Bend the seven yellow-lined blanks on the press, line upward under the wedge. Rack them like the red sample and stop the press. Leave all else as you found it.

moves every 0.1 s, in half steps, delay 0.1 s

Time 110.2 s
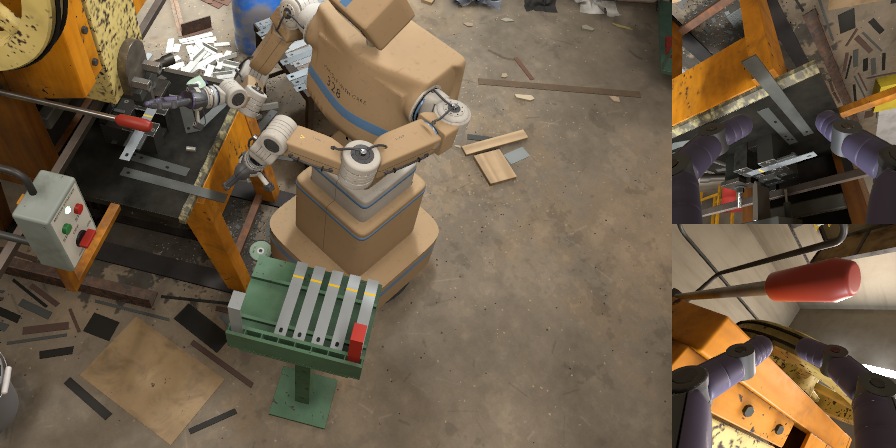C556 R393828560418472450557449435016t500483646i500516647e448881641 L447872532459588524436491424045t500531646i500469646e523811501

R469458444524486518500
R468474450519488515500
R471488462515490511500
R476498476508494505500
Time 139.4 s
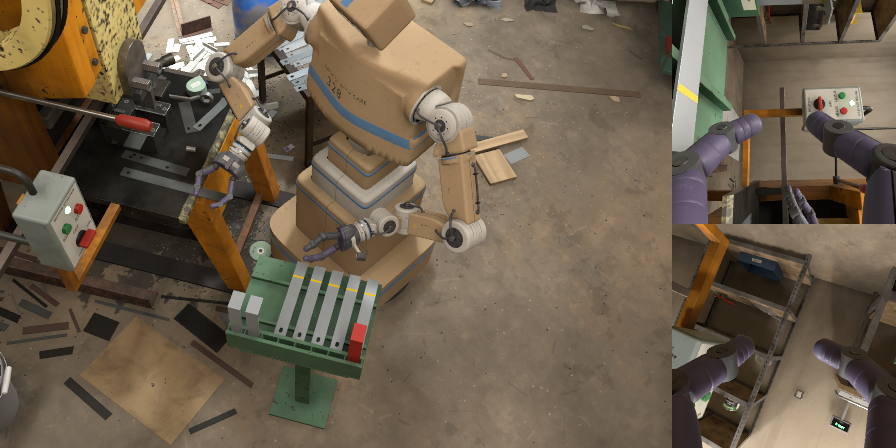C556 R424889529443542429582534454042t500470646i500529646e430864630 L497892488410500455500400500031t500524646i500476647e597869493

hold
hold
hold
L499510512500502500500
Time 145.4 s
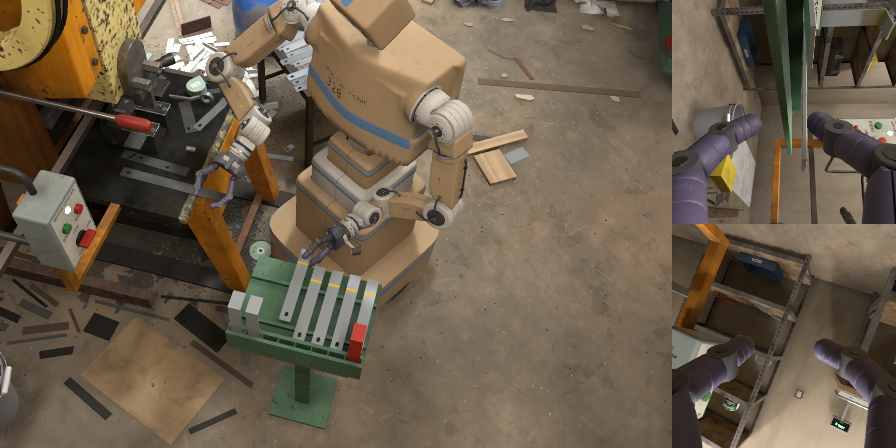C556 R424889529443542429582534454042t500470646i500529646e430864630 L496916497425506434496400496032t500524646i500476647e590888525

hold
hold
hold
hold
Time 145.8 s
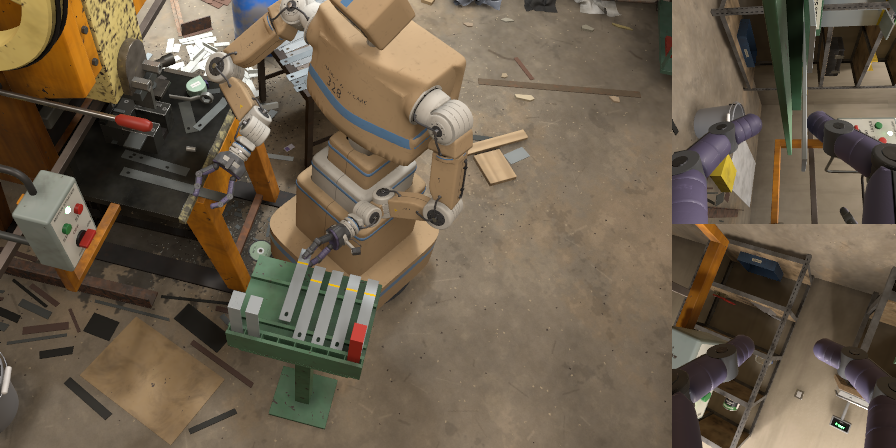C556 R424889529443542429582534454042t500470646i500529646e430864630 L496916497425506434496400496032t500524646i500476647e590888525

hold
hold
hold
L498502498498508500500t500495500i500505500
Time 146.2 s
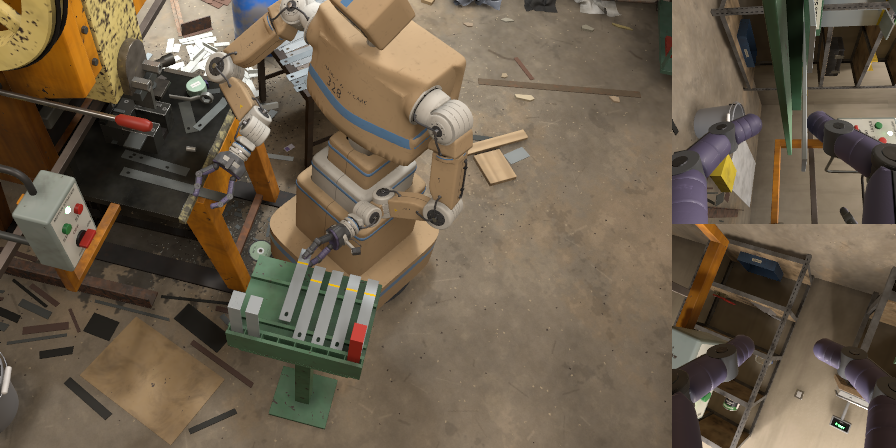C556 R424889529443542429582534454042t500470646i500529646e430864630 L496916497425506434496400496032t500524646i500476647e590888525

L498502496498518502500
L500500496498526504500t500495500i500505500
L500500496498530504500t500495500i500505500
L500502496496530504500t500495500i500505500
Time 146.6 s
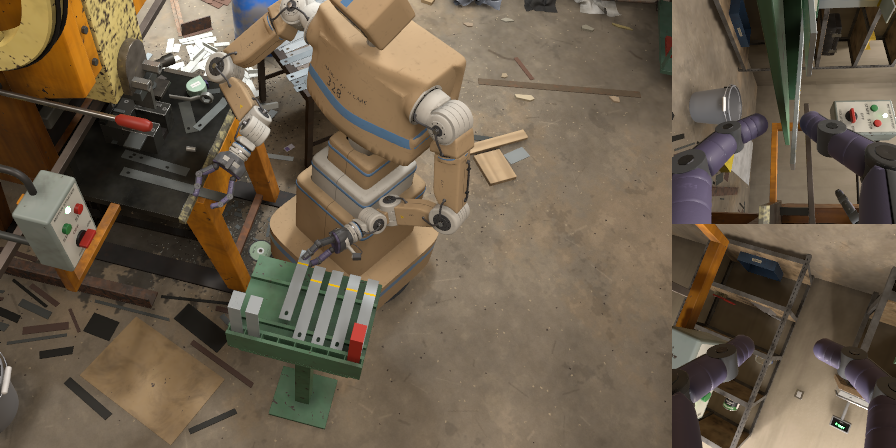C556 R424889529443542429582534454042t500470646i500529646e430864630 L496916497416503445497400498021t500519646i500481647e593886520

L498502494496530504500t500495500i500505500
L498502496498524502500t500495500i500505500
L498500496500516502500t500495500i500505500
Lt500495500i500506500
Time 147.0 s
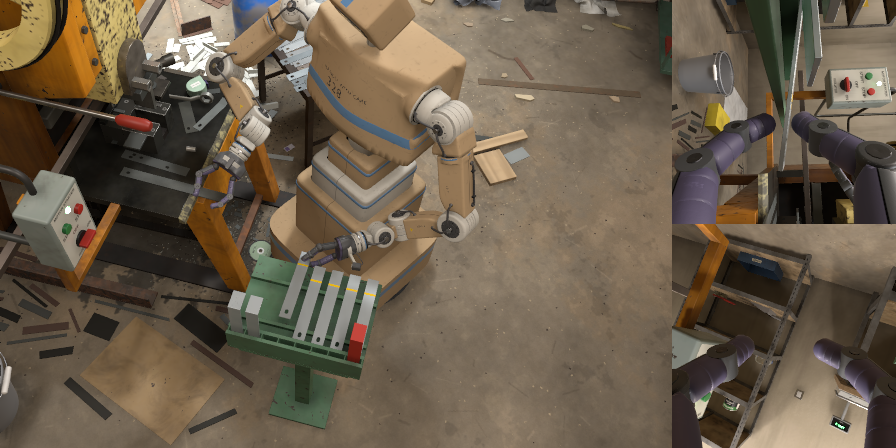C556 R424889529443542429582534454042t500470646i500529646e430864630 L496916496408500462500400500009t500513646i500487647e598881510

Lt500495500i500506500
Lt500495500i500506500
L498502500t500499500i500502499
Lt500489494i500518490
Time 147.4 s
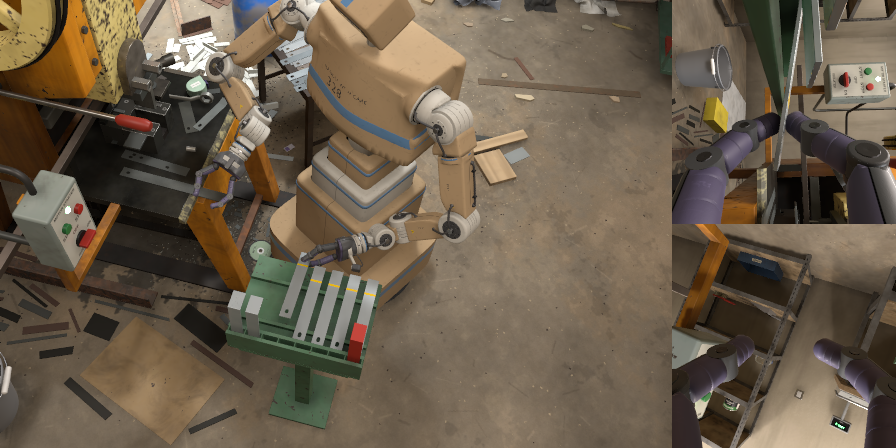C556 R424889529443542429582534454042t500470646i500529646e430864630 L496916496407500464500400500000t500508647i500491648e598880509

L498500500t500479487i500532479
L498494500t500472481i500540470
L498486500i500539471
L496470500t500474483
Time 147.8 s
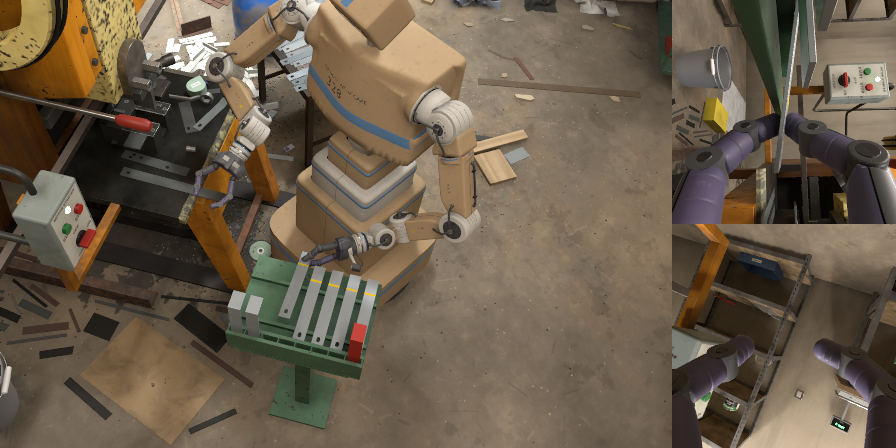C556 R424889529443542429582534454042t500470646i500529646e430864630 L496915496407500464500400500000t500506645i500493646e598880509

L494454500500502500500
L490434499500504500500
L486420497502506500500
L477416494506512502500
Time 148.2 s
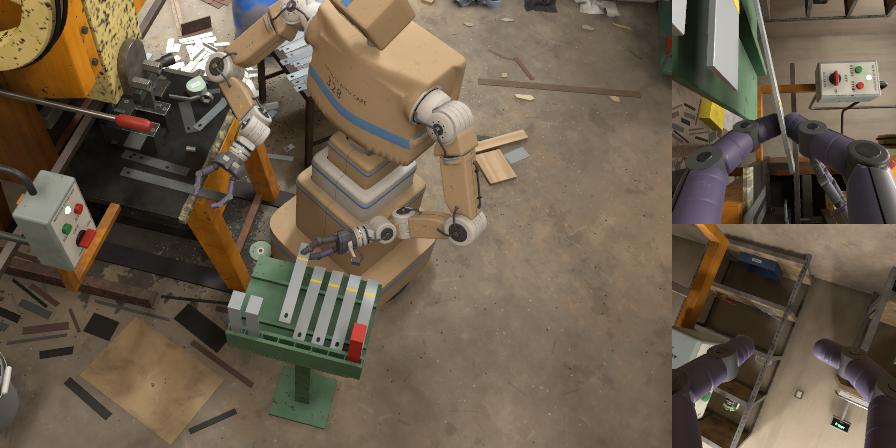C556 R424889529443542429582534454042t500470646i500529646e430864630 L495904496406501465500400499000t500506645i500493645e601877504

L471416488508520503500
L461424485512526503500
L452430482516528503500
L446440478522526500500e493434442
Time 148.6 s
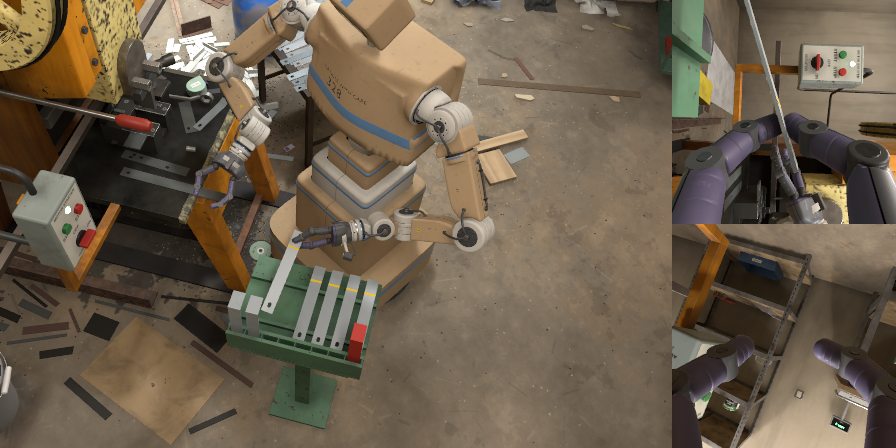C556 R424889529443542429582534454042t500470646i500529646e430864630 L488886494402501480500400491000t500506645i500493645e603867493

L442444477526522498500
L438446475530514494500
L438452477531506491500
L438456477533500489500
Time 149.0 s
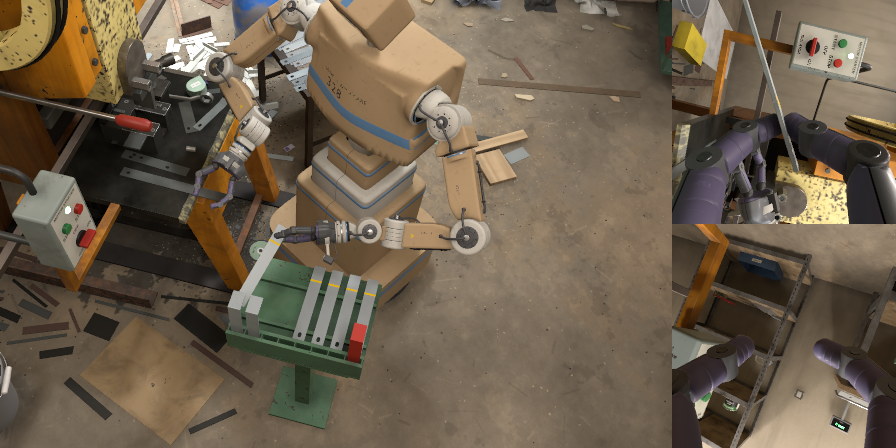C556 R424889529443542429582534454042t500470646i500529646e430864630 L478876490400506493497403474000t500506645i500493645e597856483

L440460479535494487500
L440460479537490485500
L440464481535490485500
L442464481533488485500
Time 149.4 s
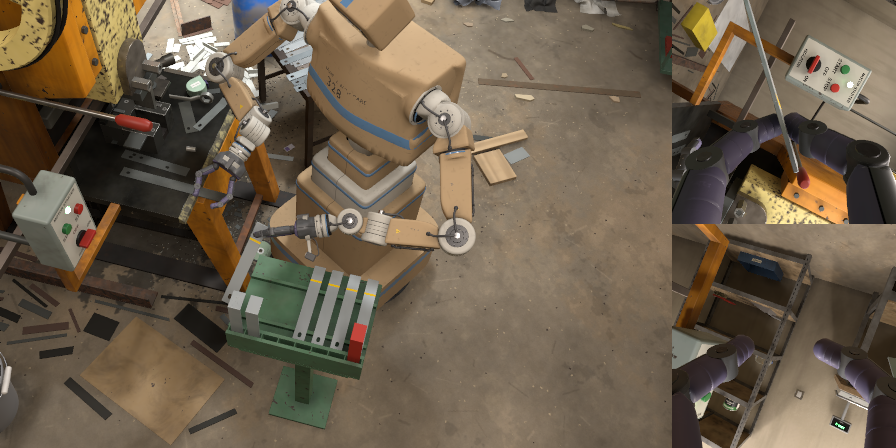C556 R424889529443542429582534454042t500470646i500529646e430864630 L464866485402518492489416447000t500506645i500493645e587851478

L442464481535488485500
L444466482535488485500
L442466483537488485500
L443468487537488487500
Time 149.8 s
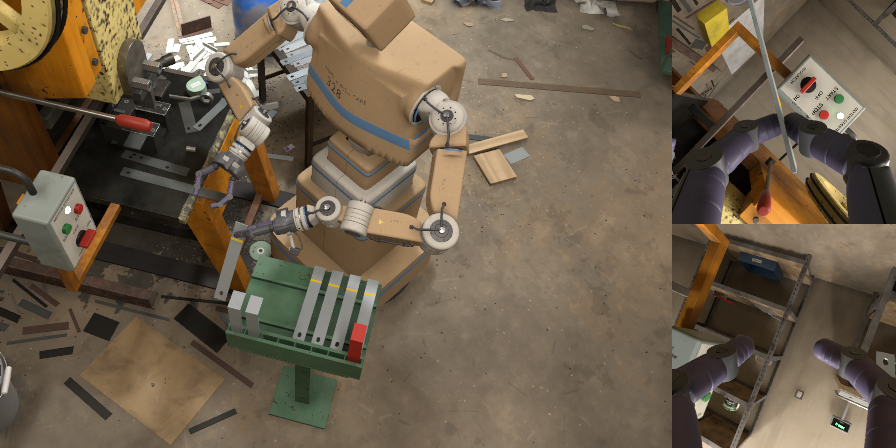C556 R424889529443542429582534454042t500470646i500529646e430864630 L452859481405530490487433427000t500506645i500493645e573844475

L447474492535486489500
L452476498535484491500
L456480504535484491500
L459486511536482495500
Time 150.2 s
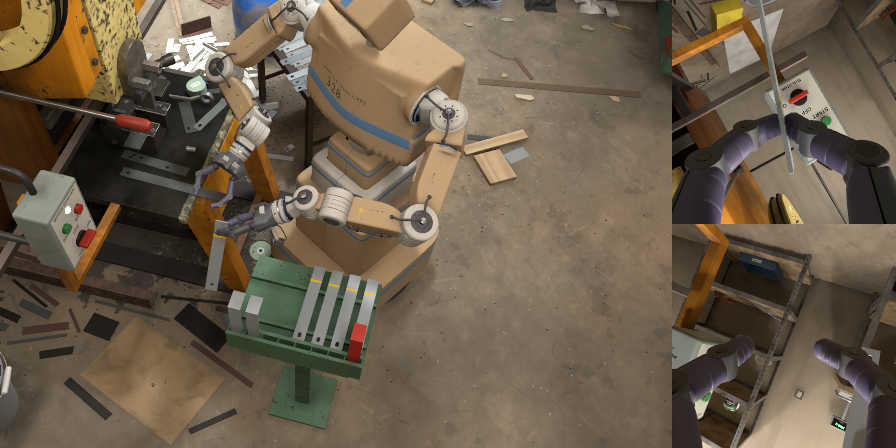C556 R424889529443542429582534454042t500470646i500529646e430864630 L442853480409540490491456411000t500506645i500494645e559837476

L461490517534482497500
L466496523532480499500
L468498529532478501500
L471504534532478503500
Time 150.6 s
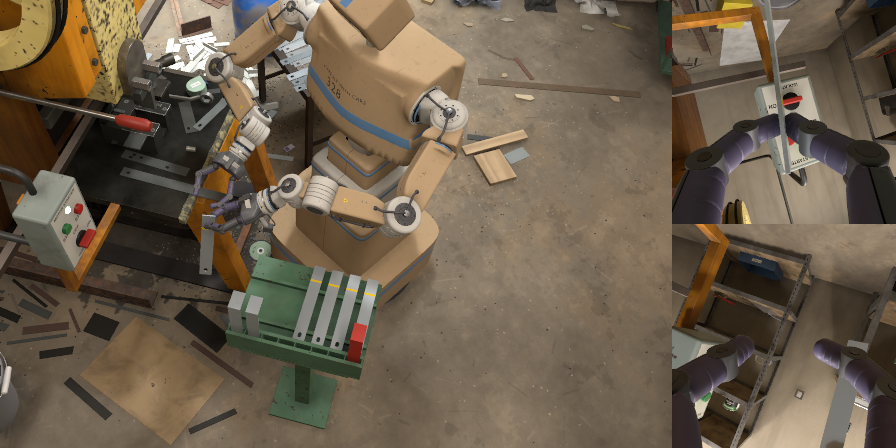C556 R424889529443542429582534454042t500470646i500529646e430864630 L435852484411544488503480402000t500506645i500494645e548834481

L473504534530478504500
L473506536532476503500
L473506536532476503500
L473506538532476503500e483514517
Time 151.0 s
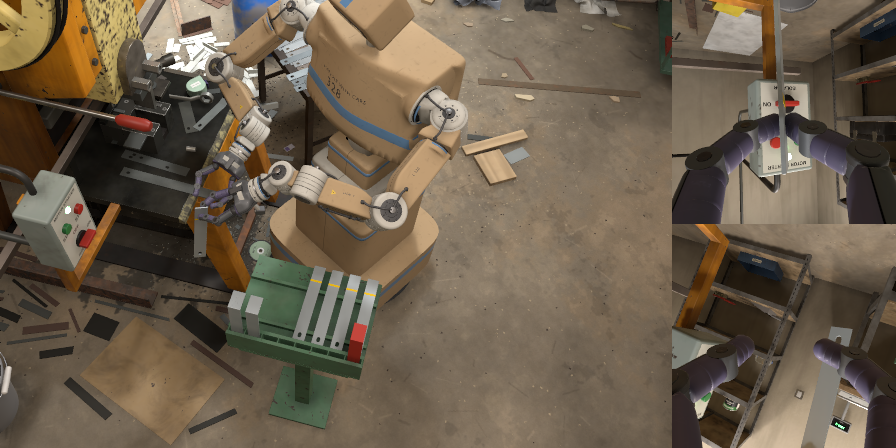C556 R424889529443542429582534454042t500470646i500529646e430864630 L430852491412546484520504402000t500506645i500494645e540837486

L473506538532476503500
L473506538531476506500
L473506536531478506500
L475506536530478504500
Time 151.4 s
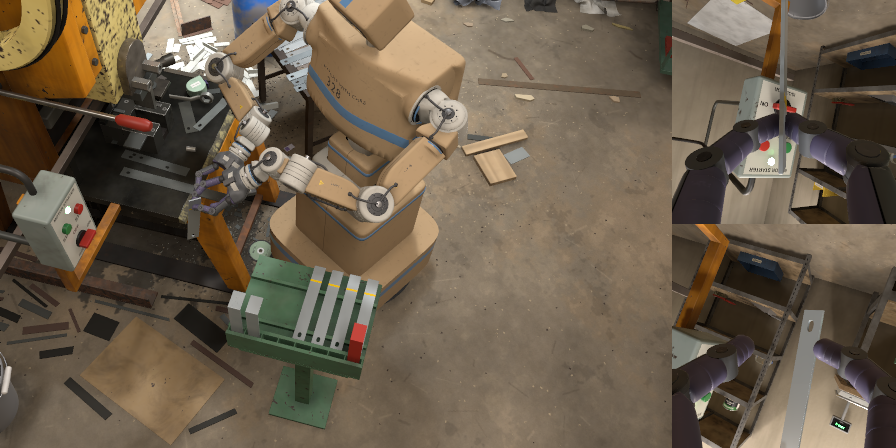C556 R424889529443542429582534454042t500470646i500529646e430864630 L425853499414547480536526410000t500506645i500493646e533839493

L475504534530480504500
L478506530526482504500
L482506524520486502500
L485504515514490501500
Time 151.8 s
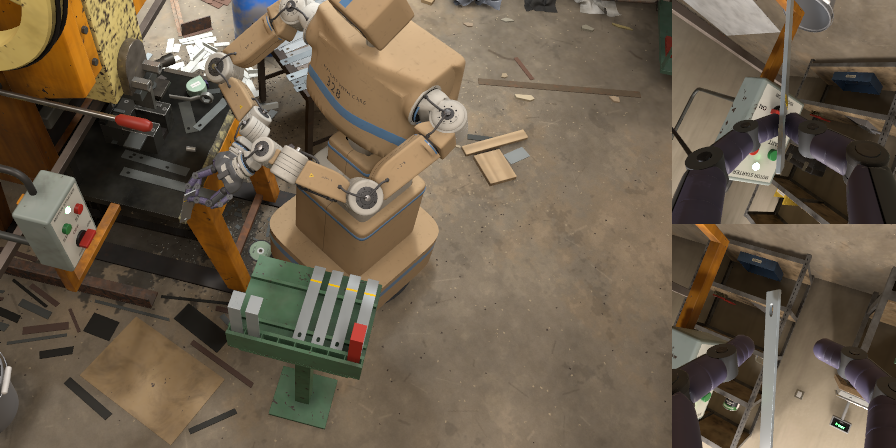C556 R424889529443542429582534454042t500470646i500529646e430864630 L421854505416549478546543422000t500506645i500493646e527841501

L489502509508494501500
hold
hold
hold
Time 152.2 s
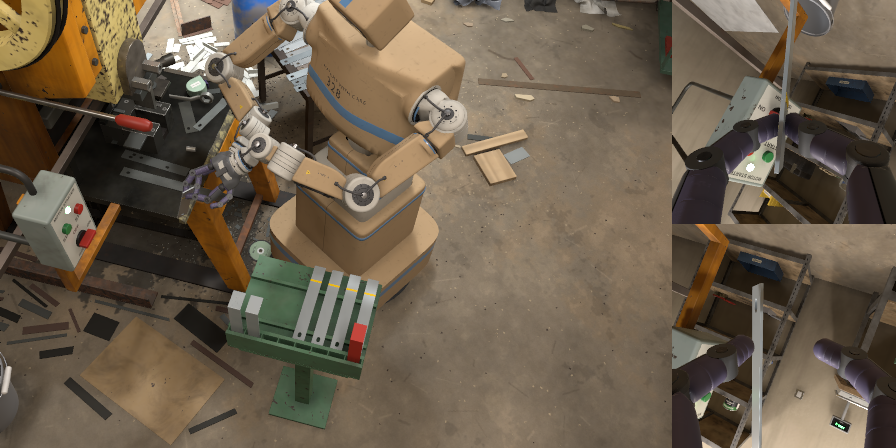C556 R424889529443542429582534454042t500470646i500529646e430864630 L420854507417550477549549428000t500506645i500493646e525842503

hold
hold
hold
hold
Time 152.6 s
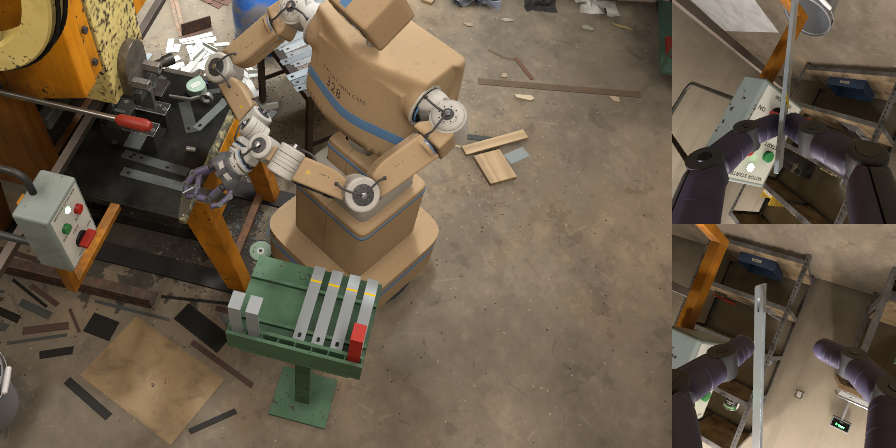C556 R424889529443542429582534454042t500470646i500529646e430864630 L420854507417550477549549428000t500506645i500493646e526842503

hold
hold
hold
hold
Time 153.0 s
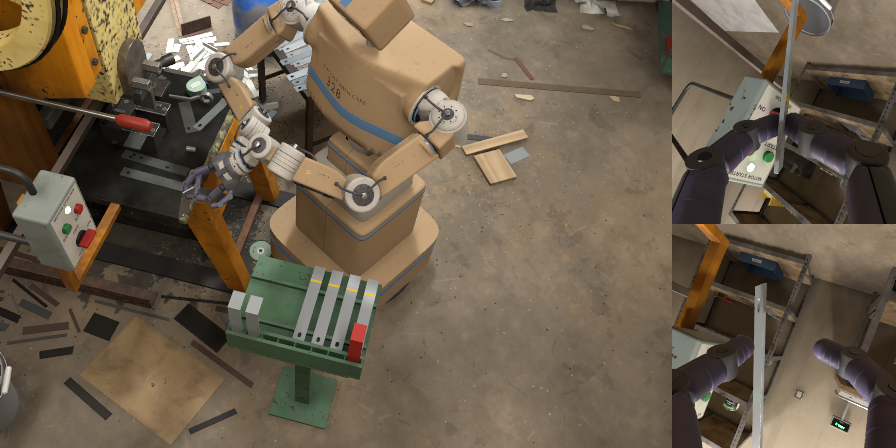C556 R424889529443542429582534454042t500470646i500529646e430864630 L420854507417550477549548428000t500506645i500493646e526842503

hold
R485506493498506502500t500504500i500496500
R477510488496512504500
R468512480494520506500t500504500i500496500
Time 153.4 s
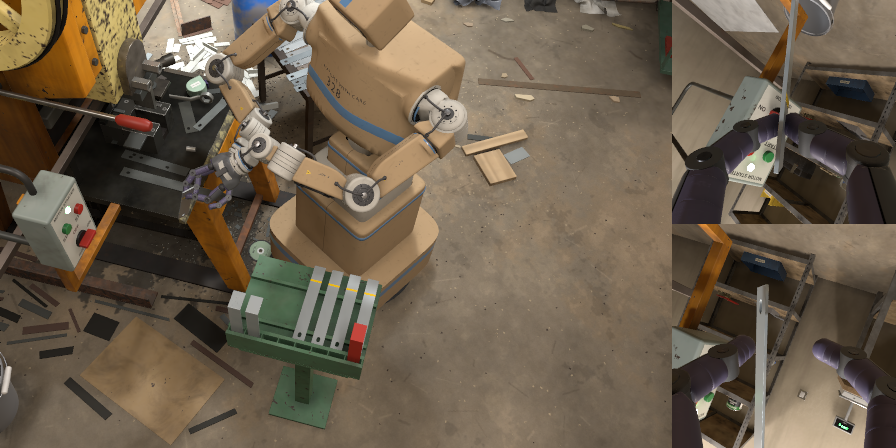C556 R423890529441541430581534452039t500472646i500527646e430864629 L420854507417550477549548428000t500506645i500493646e526842503

R462514475494524506500t500504500i500496500
R460514473494520506500t500504500i500496500
R460514475496514504500t500504500i500496500
R464514479498508502500t500504500i500496500
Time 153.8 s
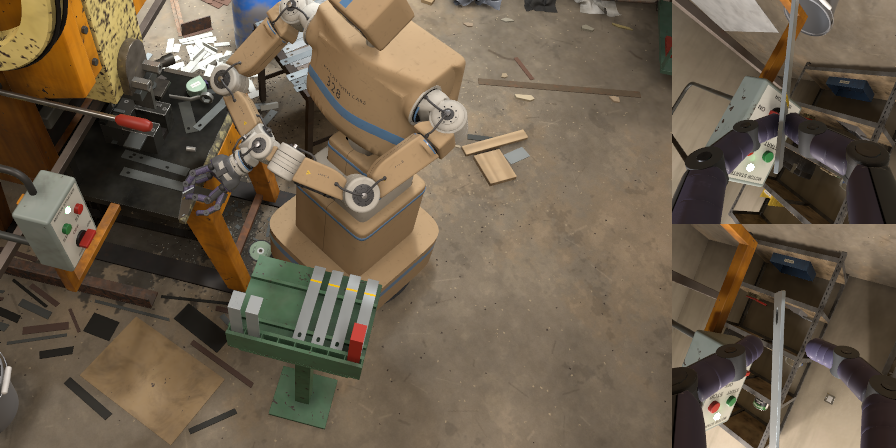C556 R416892524430535438571536439029t500477646i500523646e434864619 L420854507417550477549548428000t500506645i500493646e526842503

R473512484t500504500i500496500
R481508491t500504500i500496500
R488506495t500504500i500496500
Rt500504500i500496500
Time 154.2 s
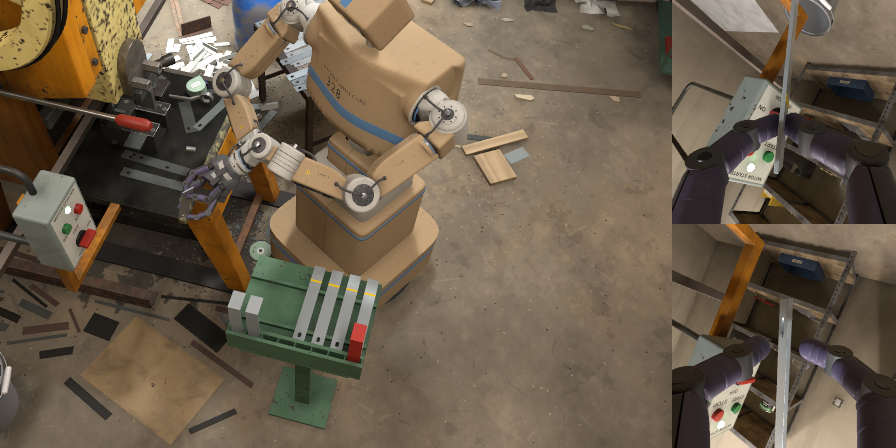C556 R411893521428534440569536438019t500482646i500518646e436866618 L420854507417550477549548428000t500506645i500493646e526842503

Rt500504500i500496500
Rt500504500i500496500
Rt500504500i500496500
Rt500504500i500496500
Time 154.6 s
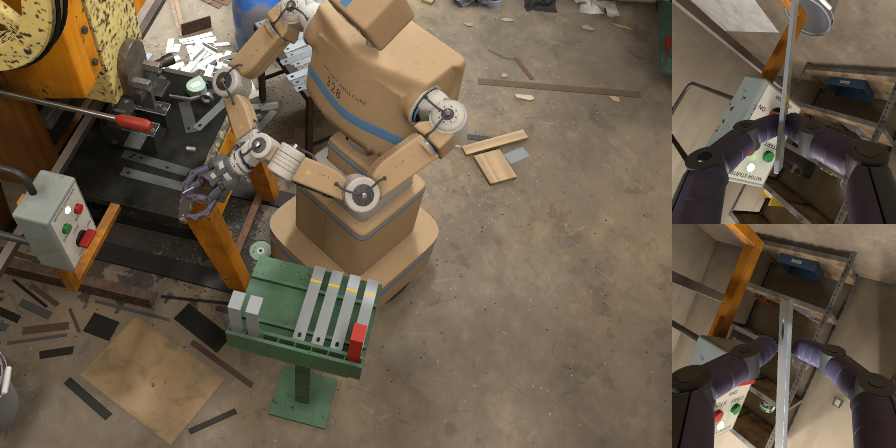C556 R411894521428534439570536438010t500487646i500514646e436866618 L420854507417550477549548428000t500506645i500493646e526842503

Rt500504500i500496500
Rt500504500i500496500
Rt500504500i500496500
Rt500502500i500496500
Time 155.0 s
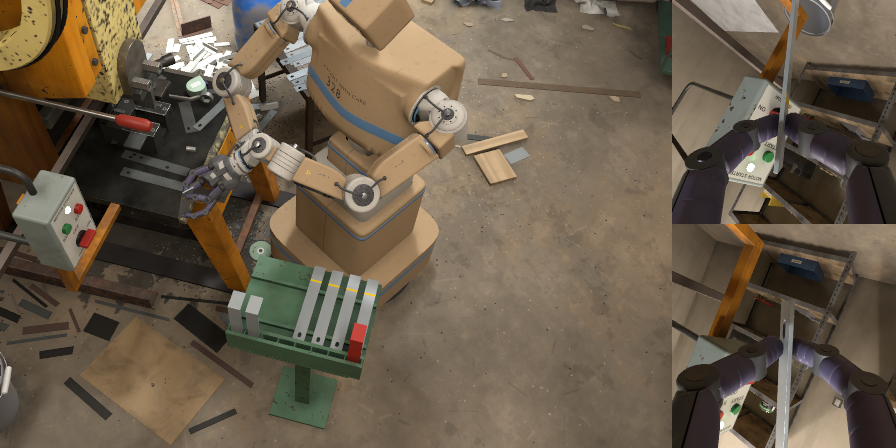C556 R411894521428534439570536438002t500492646i500510646e436866618 L420854507417550477549548428000t500506645i500493646e526842503

Rt500509495i500485493
Rt500520488i500470481
Rt500528481i500461470
Rt500526483i500462472
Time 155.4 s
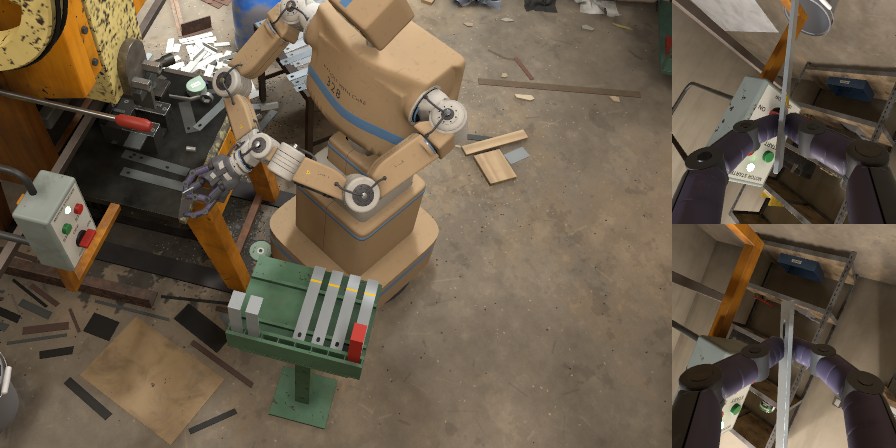C556 R411894521428534439570536438000t500494645i500507646e436866618 L420854507417550477549548428000t500506645i500493646e526842503

Rt500526483i500462472
hold
hold
hold
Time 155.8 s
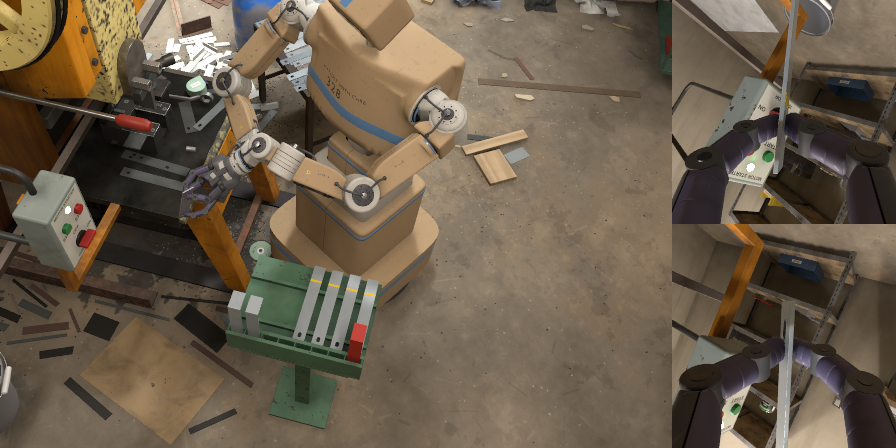C556 R411894521428534440570536438000t500495644i500507646e436866618 L420854507417550477549548428000t500506645i500493646e526842503

L496504500t500486493i500522489
L498502500t500501500i500501500
L502500502t500502500i500498500
R496504500 L506498504t500504500i500496500
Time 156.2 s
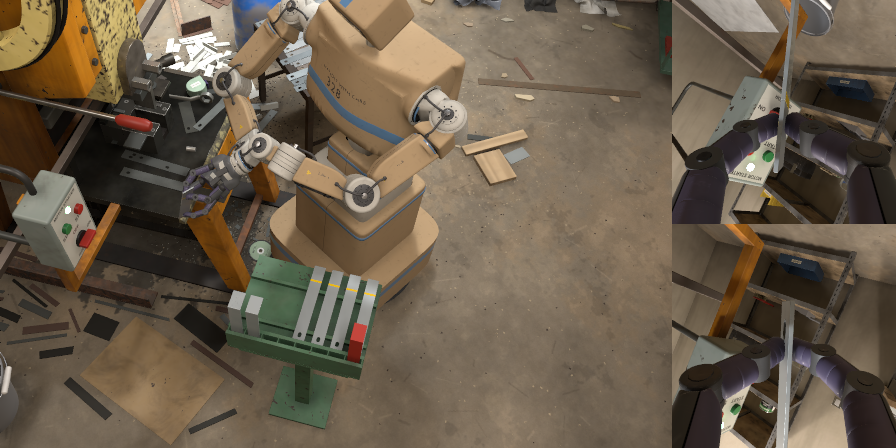C556 R411894521428534439570536438000t500495644i500507646e436866618 L420854507417550477549549428000t500507645i500493646e526842503

R492510505 L515494507500504498500t500510500i500490500
R491518509498502498500 L523494510498508496500t500525500i500477500
R487524515492504497500 L527496516494514494500t500520500i500480500
R484528521485508493500 L528500518489520493500t500512500i500487500
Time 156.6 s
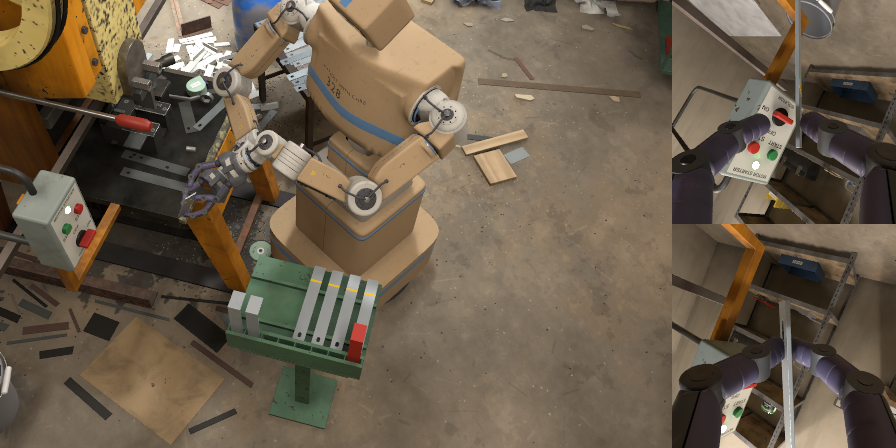C556 R410896522428534440569535437000t500495644i500507646e436866619 L425852509416551480547547425031t500526646i500478647e527843503

R480528532479512492500 L526508518487526489500
R477526538475514488500 L522516518485530487500
R477518538471516486500 L514520519485532487500i500499500
R479512538469518486500 L512522519483534487500
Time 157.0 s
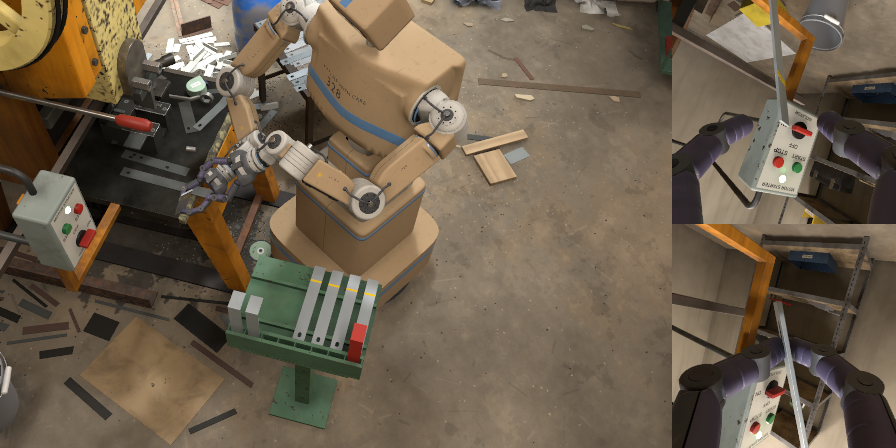C556 R406901529425530441565519427000t500495644i500508646e438870623 L431854514417555490534536413045t500532646i500470647e528845501

R481506536469518486500 L511522517483534485500
R479506538467520485500 L511524517483534485500
R479506538467520485500e516512501 L510522519485534487500e514474471
R479506538467520487500e514510499 L512522519485534487500e517462465
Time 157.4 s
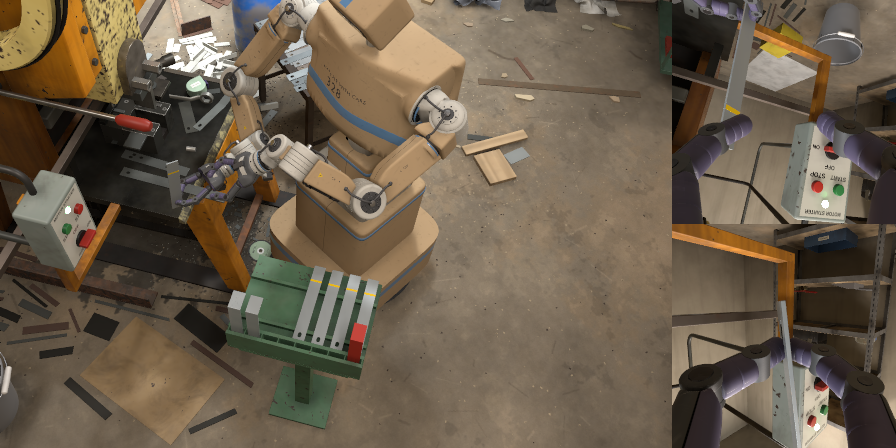C556 R403901536421525445557498418000t500495644i500507646e440873627 L434857517421561501516523404046t500532646i500469647e529842499

R479506536469518488500e520516502 L512520519485534485500e515458467
R479506536467518487500e533526507 L512520519483534485500e514458471
R479506536467520489500e543530509 L512520519483534487500e514458473
R479506538467520489500e547530506 L512522519485534487500e512456477
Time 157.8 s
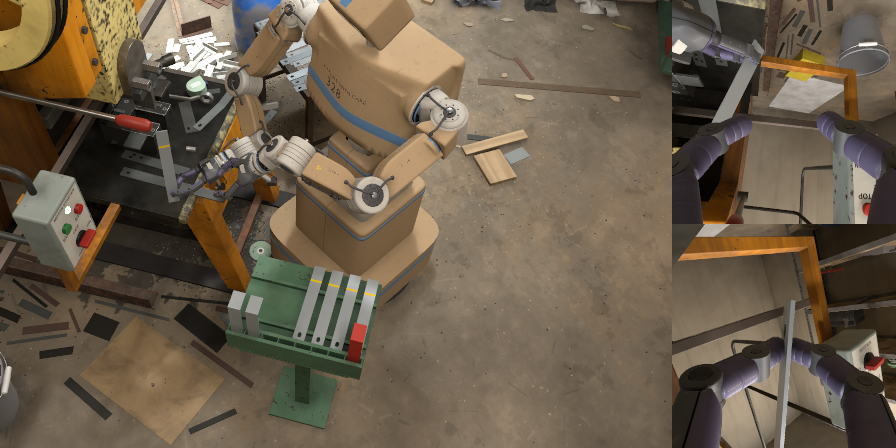C556 R398902545415520451542469415000t500495644i500507645e443876631 L438862522430570513491509401046t500532646i500469647e529833495

R477506538467520491500e548530504 L512522519485534487500e507460483
R477506536467520491500e550528502 L512522519483536485500e501468492
R477506538467520493500e552526498 L512522521483536485500e500468496
R477504538467522493500e552522494 L512520521483534487500e498468500
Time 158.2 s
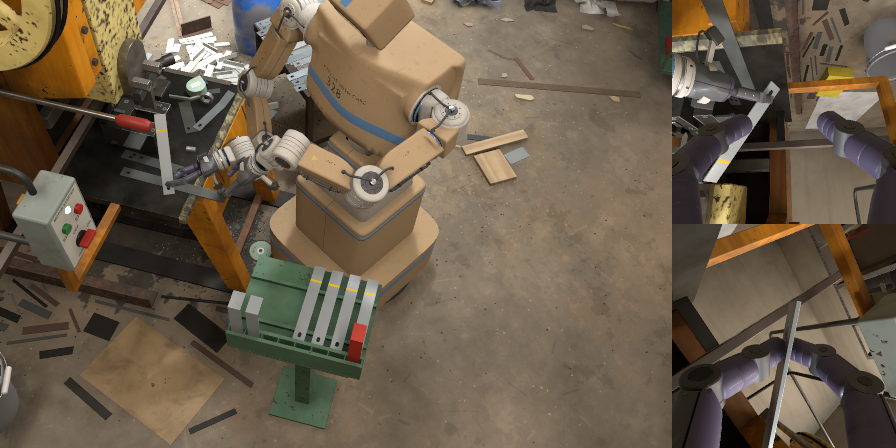C556 R394902553410515460527446420000t500495644i500507645e452882634 L442866526441578520466499406046t500532646i500469647e528824494

R477506538467522495500e553520488 L510520519485532487500
R479506536467522495500e553516484 L509520517485532487500
R479506536467522495500e551514480 L507518515487528489500e498474502
R477506536467522495500e542510477 L505514514489522491500e500474500
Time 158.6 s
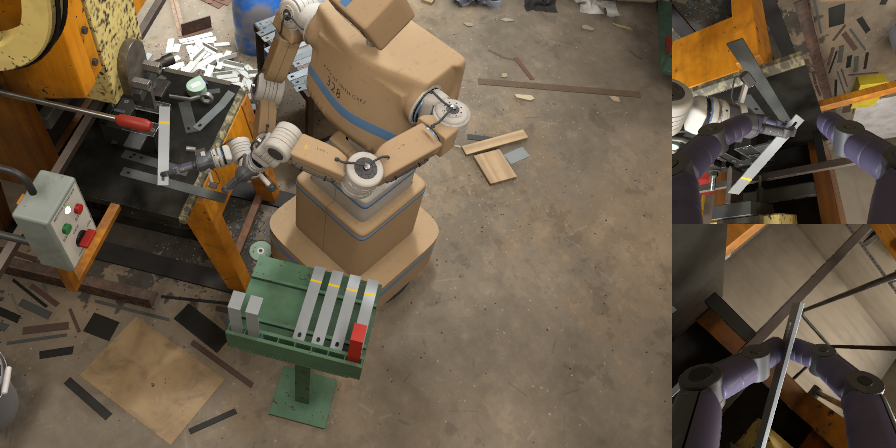C556 R390902562405511471512427433000t500494644i500507645e461886634 L445870531453585523445493417046t500532646i500469647e524817498

R477506536470522496500e534506475 L503510510492516495500e504484496
R477504534470522496500e534502471 L498508506496510496500e507492491
R477506534470522496500e528500472
R479506534470522496500
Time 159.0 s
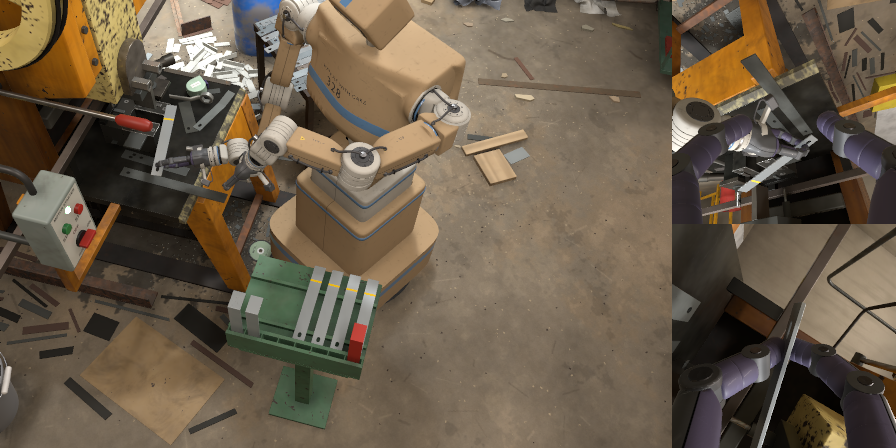C556 R385903570402509485500413451000t500494644i500507645e468888631 L447872532459588524436491423046t500532646i500469647e523813501

R480504530474518498500
R484504523480514498500
R487504515486510497500
R493502509492506499500
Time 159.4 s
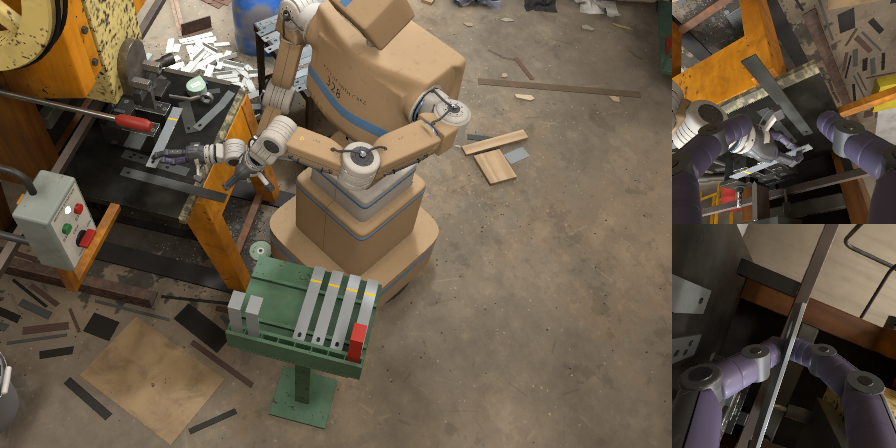C556 R382903576400508495494406468000t500494645i500507645e470887627 L447872532459588524436491423046t500532646i500469647e522813501

R494502504
hold
hold
hold
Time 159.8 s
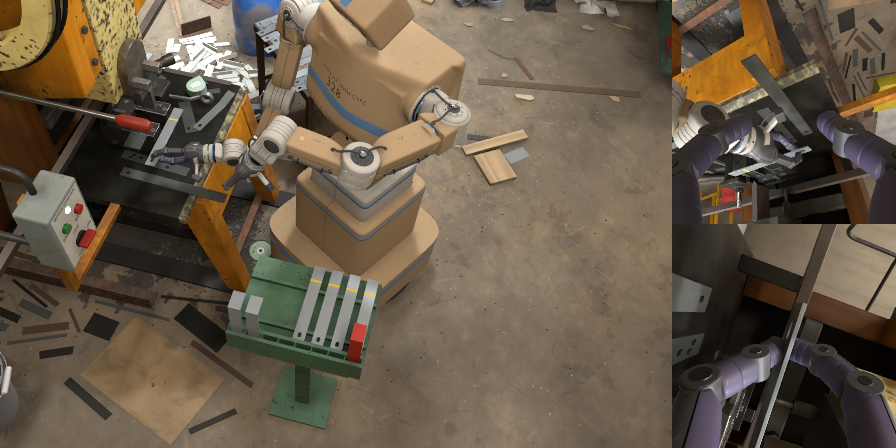C556 R381903577400508497493405471000t500494645i500507645e470887627 L447872532459588524436491423046t500532646i500469647e522813501

hold
R498504500
hold
L494504498
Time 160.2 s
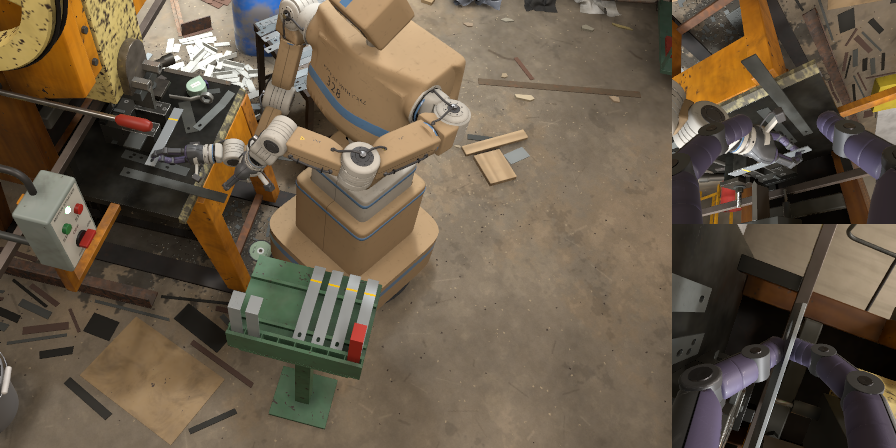C556 R381903577400508497493405471000t500494645i500507645e470887627 L447872532459588524436491423046t500532646i500469647e522813501

R498504500
hold
hold
hold
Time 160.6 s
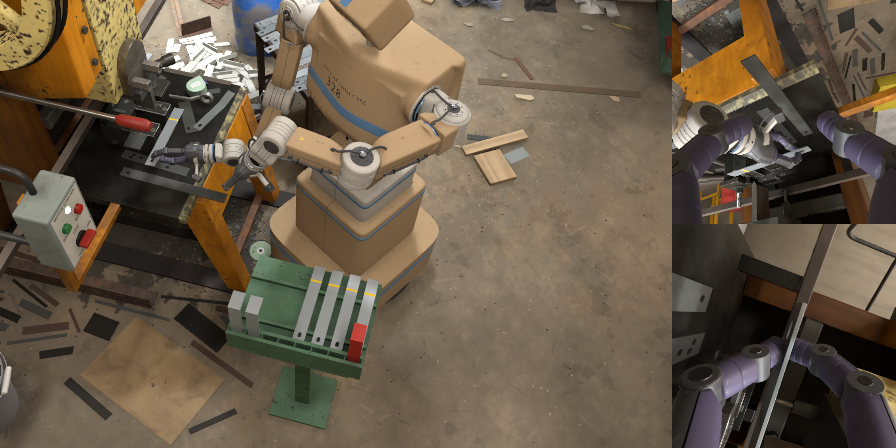C556 R381903577400508497493405471000t500494645i500507645e470887627 L447872532459588524436491423046t500532646i500469647e522813501

hold
hold
hold
R488504503
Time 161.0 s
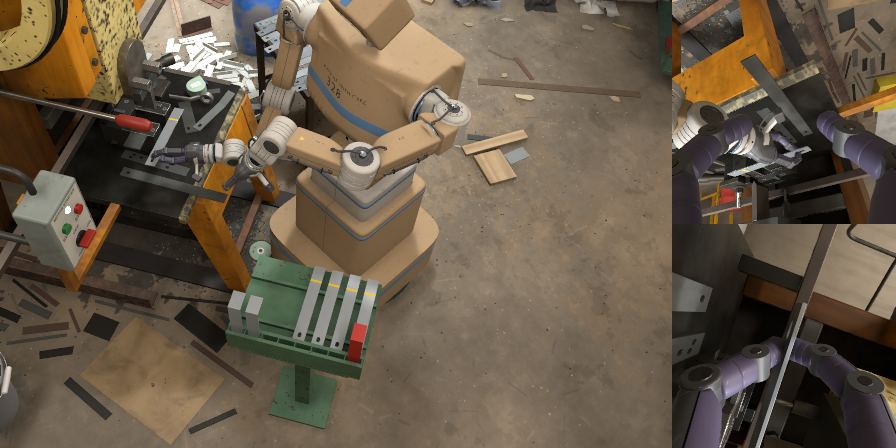C556 R381903577400508497493405471000t500494645i500507645e470887627 L447872532459588524436491423046t500532646i500469647e522813501

R477508508500500502500
R457512513498500506500 L494502500
R441514517499498508500
R433518521501498508500
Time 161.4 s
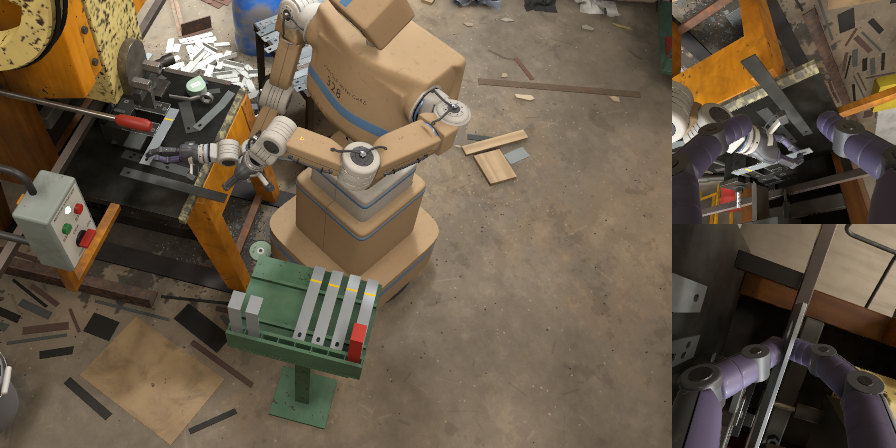C556 R375904579400505497496404472000t500494645i500507645e468887627 L446872532459588524436491423046t500532646i500469647e522813501

R437518521501498508500
R445518518498498506500
R455518518498496502500
R467516517498496500500
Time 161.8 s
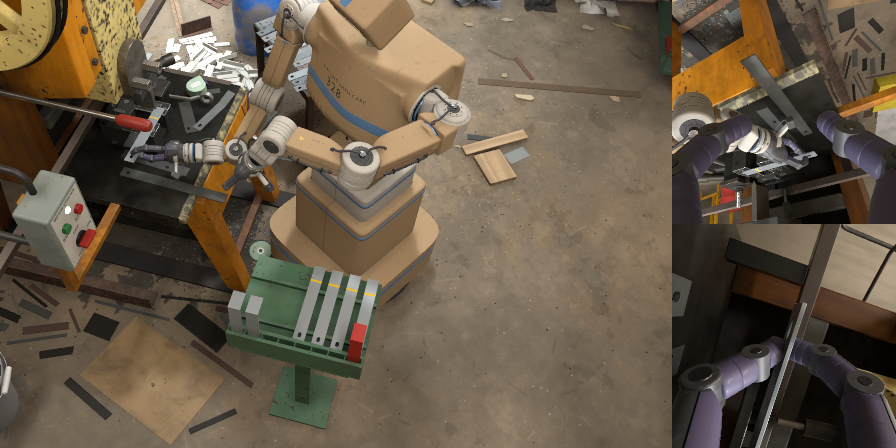C556 R363907583400500495502404473000t500494645i500507645e461884625 L446872532459588524436491423046t500532646i500469647e522813501

R479512516498496500500
R489508509
R494506506500498500500
hold
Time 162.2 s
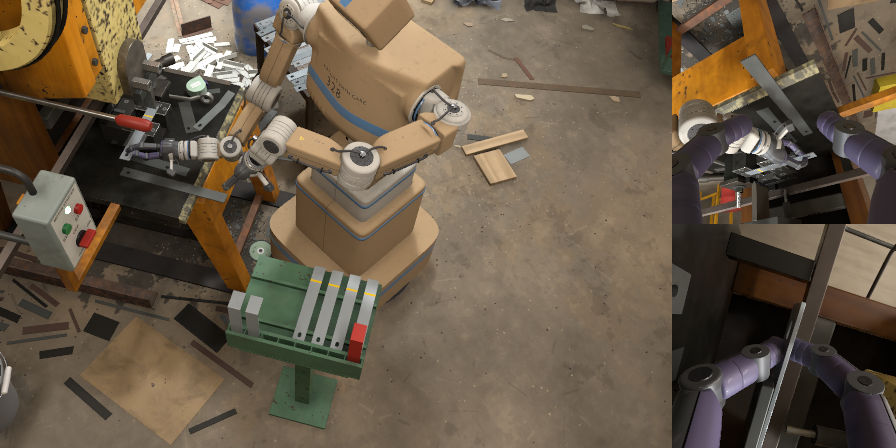C556 R360909586400499493503403474000t500494645i500507645e459884627 L446872532459588524436491423046t500532646i500469647e522813501

hold
hold
hold
Rt500519490i500471482
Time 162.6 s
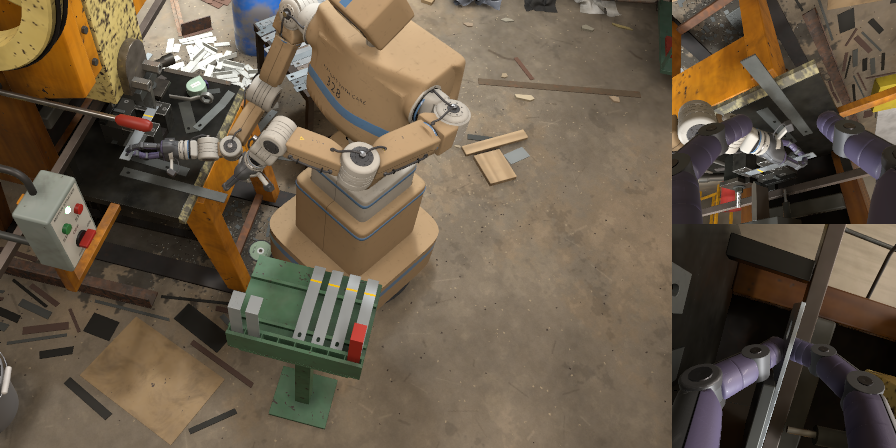C556 R360909586400499492503403474000t500494645i500507645e459884628 L446872532459588524436491423046t500532646i500469647e522813501

Rt500506497i500491496
Rt500499500i500501500
Rt500497499i500503500
Rt500495500i500505500
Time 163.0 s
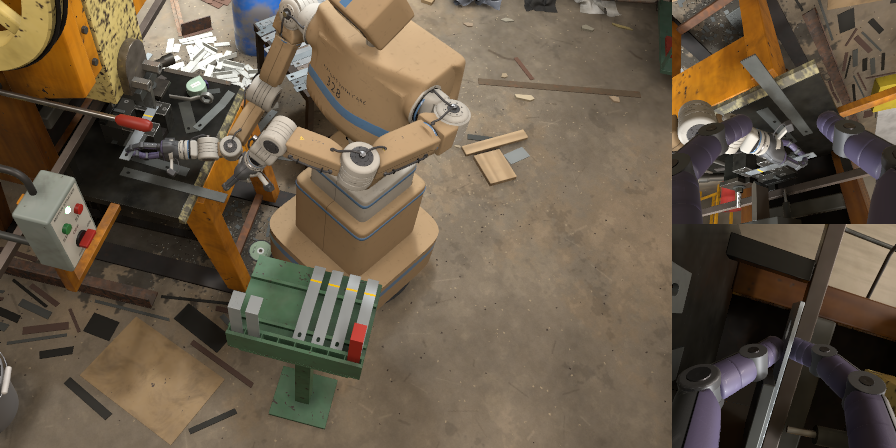C556 R360909586400499492503403474000t500492645i500509646e459884628 L446872532459588524436491423046t500532646i500469647e522813501

Rt500493500i500507500
Rt500493501
Rt500496501
Ri500501501
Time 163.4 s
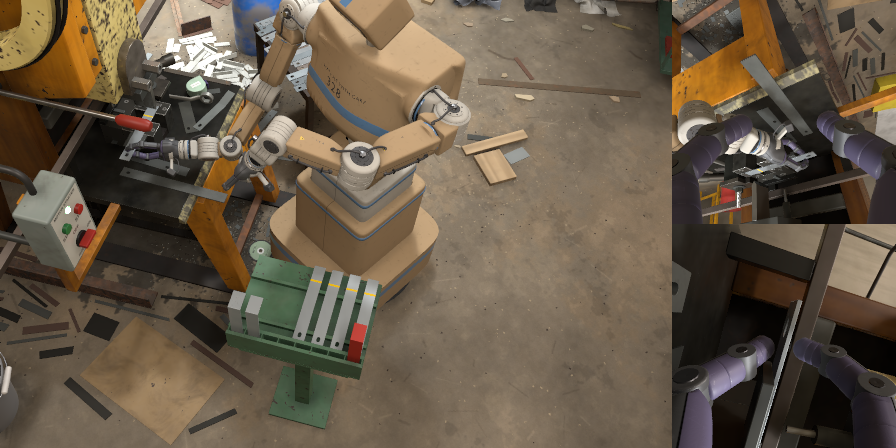C556 R360909586400499492503403474015t500484646i500515646e459884628 L446872532459588524436491423046t500532646i500469647e522813501

R502506498
R508504495
R523502490
R537494485
